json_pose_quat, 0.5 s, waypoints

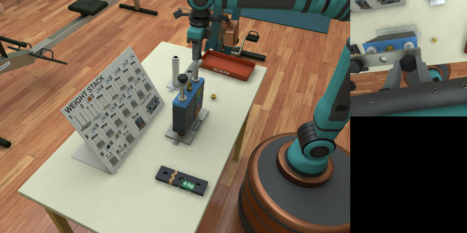R 341 479 311, 1 0 -100, 70 -71 0, 29. Base. Camera -461 942 914, 64 -30 -71, -43 -90 0
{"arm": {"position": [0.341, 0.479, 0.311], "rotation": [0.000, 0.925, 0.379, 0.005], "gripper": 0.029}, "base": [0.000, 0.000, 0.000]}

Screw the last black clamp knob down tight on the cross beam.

{"arm": {"position": [0.342, 0.479, 0.306], "rotation": [0.000, 0.926, 0.376, 0.003], "gripper": 0.000}}
